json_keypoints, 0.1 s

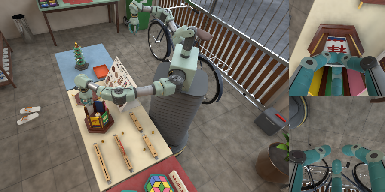R 531 -430 376, 0 0 -100, 44 -90 0, 24, tips 0 -20 147, 17 10 147, -17 10 147. L 628 369 197, -1 1 -100, 28 -96 -1, 0, tips 0 7 145, 5 -1 145, -9 -5 146. Base. Camera 77 1048 1241, 13 -64 -76, -96 -27 7
{"right": {"points": [531.7, -429.6, 496.0, 521.5, -410.3, 376.0, 540.7, -449.8, 376.0], "thumb": [0.0, -20.3, 146.8], "index": [17.2, 9.7, 146.6], "middle": [-17.2, 9.6, 146.7]}, "left": {"points": [629.1, 368.6, 317.2, 630.9, 359.9, 197.1, 625.2, 379.1, 197.3], "thumb": [0.0, 7.1, 144.6], "index": [5.4, -1.5, 145.1], "middle": [-8.5, -5.4, 145.8]}, "base": [0.0, 0.0, 0.000]}

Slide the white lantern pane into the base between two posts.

{"right": {"points": [531.4, -430.0, 495.9, 521.2, -410.6, 375.9, 540.5, -450.5, 376.0], "thumb": [0.0, -20.5, 146.9], "index": [17.4, 9.7, 146.8], "middle": [-17.3, 10.1, 146.9]}, "left": {"points": [628.6, 368.7, 299.4, 634.6, 346.5, 179.2, 621.1, 392.6, 179.6], "thumb": [0.0, -14.6, 130.4], "index": [-23.2, 13.4, 119.7], "middle": [21.2, 12.1, 120.8]}}
